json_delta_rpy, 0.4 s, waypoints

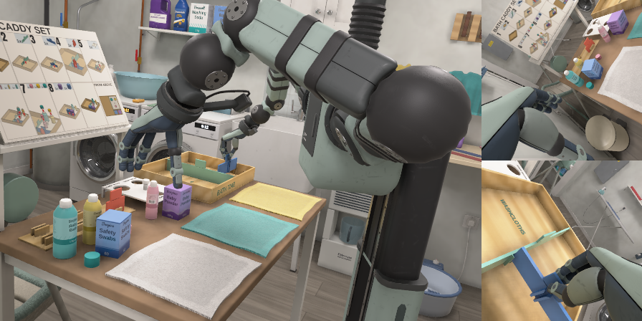R 292 -622 94, 1 2 -100, 97 -24 1, 0, tips 13 33 104, 18 45 106, 4 43 105, -10 40 102. L 408 275 285, 0 0 -100, -76 64 0, 81, tips 13 10 103, 18 -89 104, 3 -89 105, -11 -90 102. Base. Camera 309 889 480, -4 -97 -25, -99 1 12

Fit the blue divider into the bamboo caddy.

{"right": {"position": {"x": 0.1, "y": 0.2, "z": -9.3}, "thumb": {"thumb_x": -0.1, "thumb_y": 32.6, "thumb_z": -19.5}, "index": {"index_x": -2.9, "index_y": -23.9, "index_z": -13.3}, "middle": {"middle_x": 0.0, "middle_y": -4.3, "middle_z": -2.4}, "ring": {"ring_x": 1.2, "ring_y": -6.7, "ring_z": -3.7}}, "left": {"position": {"x": 0.1, "y": 0.1, "z": -0.1}, "rotation": {"roll": -0.1, "pitch": 0.0, "yaw": 0.0}}, "base": {"forward": 0.0, "left": -0.1, "turn_left": 0.0}}
